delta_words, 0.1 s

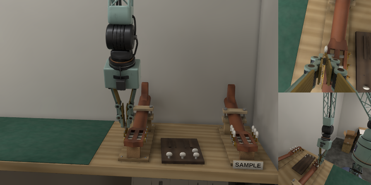R -48 388 1355, 4 94 34, 99 0 -10, 8. Camera 513, 0 20 98, 100 -1 0

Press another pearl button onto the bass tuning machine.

R right 1 down 4 tipaway 0 close 8
